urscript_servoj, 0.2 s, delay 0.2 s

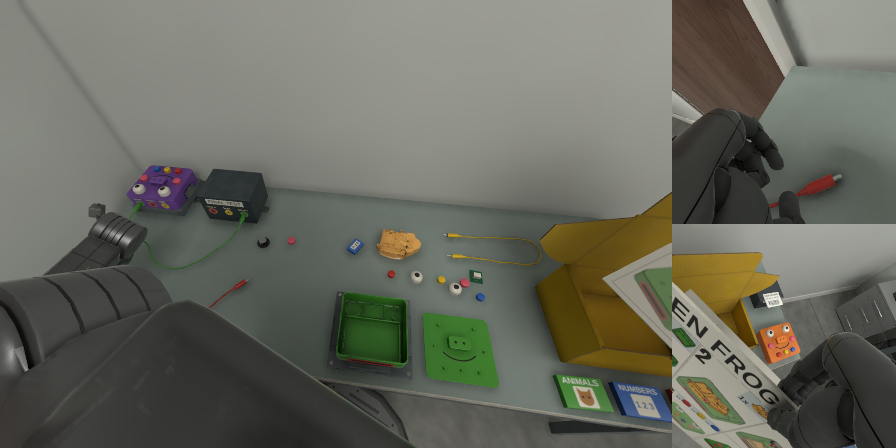R joints 161 67 -114 98 -80 115 -125, 317 -406 572, -19 11 -97, 84 -49 -23, 0, tips 15 41 124, 19 53 125, 5 52 124, -13 49 122, -27 51 108. L joints -48 39 41 105 23 -105 143, 33 644 45, 7 20 -98, 94 -33 0, 11, tips 18 -29 106, 17 -66 108, 7 -43 74, -10 -41 66, -21 -39 60. Torso joints 378. Base. Head 30 52. Camera 54 38 664, 53 31 -79, 50 -87 0
servoj([2.8073, 1.1712, -1.9869, 1.7113, -1.3880, 2.0140, -2.1889]) # right
rq_move(255) # right
set_thumb([0.015, 0.041, 0.124]) # right
set_index([0.019, 0.053, 0.125]) # right
set_middle([0.005, 0.052, 0.124]) # right
set_ring([-0.013, 0.049, 0.122]) # right
set_little([-0.027, 0.051, 0.108]) # right
servoj([-0.8299, 0.6847, 0.7233, 1.8285, 0.3974, -1.8320, 2.4925]) # left
rq_move(226) # left
set_thumb([0.018, -0.029, 0.106]) # left
set_index([0.017, -0.066, 0.108]) # left
set_middle([0.007, -0.043, 0.074]) # left
set_ring([-0.010, -0.041, 0.066]) # left
set_little([-0.021, -0.039, 0.060]) # left
set_torso([0.378])
set_base([0.000, 0.000, 0.0000])
set_head([0.5240, 0.9066])

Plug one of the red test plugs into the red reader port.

servoj([2.8076, 1.1692, -1.9864, 1.7086, -1.3871, 2.0150, -2.1897]) # right
set_thumb([0.016, 0.071, 0.109]) # right
set_index([0.019, 0.032, 0.115]) # right
set_middle([0.005, 0.045, 0.121]) # right
set_ring([-0.012, 0.047, 0.121]) # right
set_little([-0.028, 0.051, 0.108]) # right
servoj([-0.8207, 0.6883, 0.7090, 1.8046, 0.3909, -1.8085, 2.4856]) # left
rq_move(225) # left
set_thumb([0.018, -0.028, 0.106]) # left
set_middle([0.007, -0.044, 0.074]) # left
set_ring([-0.010, -0.040, 0.065]) # left
set_little([-0.021, -0.039, 0.059]) # left
set_base([0.000, 0.000, -0.0001])
set_head([0.5251, 0.9067])
